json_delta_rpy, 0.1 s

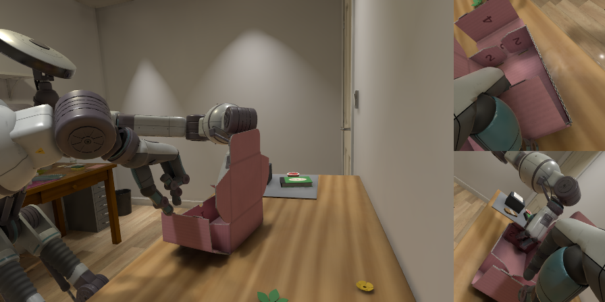R 727 -214 157, 17 26 -95, 19 94 29, 4, tips 21 38 153, 24 70 154, 9 54 86. L 778 64 56, 1 40 -91, 4 91 40, 1, tips 16 -33 153, 29 -53 152, 7 -56 138. Base. Camera 1033 -727 351, -32 93 -16, 95 32 -6

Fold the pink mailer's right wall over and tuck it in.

{"right": {"position": {"x": -1.5, "y": -8.6, "z": -7.5}, "rotation": {"roll": 4.0, "pitch": -0.8, "yaw": 0.0}, "grip": 0.08, "thumb": {"thumb_x": 0.5, "thumb_y": 1.0, "thumb_z": 0.4}, "middle": {"middle_x": 0.0, "middle_y": 0.7, "middle_z": 0.9}}, "left": {"grip": 0.00}}
